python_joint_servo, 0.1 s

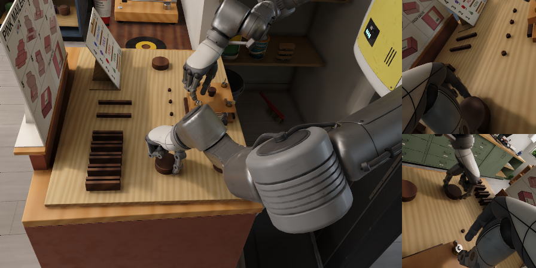R joints 23 46 -48 132 33 -71 25, 495 -131 111, 1 -2 -100, 71 71 -1, 9, tips 16 32 134, 16 68 135, 7 47 80, -11 43 71. L joints 69 45 -110 105 14 -34 84, 579 61 31, 0 0 -100, -76 65 0, 37, tips 12 -11 134, 18 -79 135, 7 -49 67, -11 -46 60. Torso joints 822. Base. Camera 581 687 735, -10 -72 -69, -99 3 11
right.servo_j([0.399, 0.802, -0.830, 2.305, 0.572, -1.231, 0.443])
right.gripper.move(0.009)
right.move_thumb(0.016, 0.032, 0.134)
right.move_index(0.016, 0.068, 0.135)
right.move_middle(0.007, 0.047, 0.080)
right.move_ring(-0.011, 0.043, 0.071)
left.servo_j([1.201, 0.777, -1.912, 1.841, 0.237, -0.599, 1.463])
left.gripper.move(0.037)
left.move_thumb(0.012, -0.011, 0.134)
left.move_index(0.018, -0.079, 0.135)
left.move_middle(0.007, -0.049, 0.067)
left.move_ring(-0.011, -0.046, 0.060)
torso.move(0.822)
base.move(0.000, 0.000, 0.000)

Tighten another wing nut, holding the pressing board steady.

right.servo_j([0.542, 0.926, -0.879, 2.232, 1.020, -1.038, -0.033])
right.move_thumb(0.015, 0.032, 0.134)
right.move_ring(-0.011, 0.044, 0.071)
left.servo_j([1.196, 0.775, -1.909, 1.839, 0.233, -0.604, 1.468])
left.gripper.move(0.022)
left.move_thumb(0.013, -0.042, 0.129)
left.move_index(0.020, -0.052, 0.127)
left.move_middle(0.007, -0.048, 0.067)
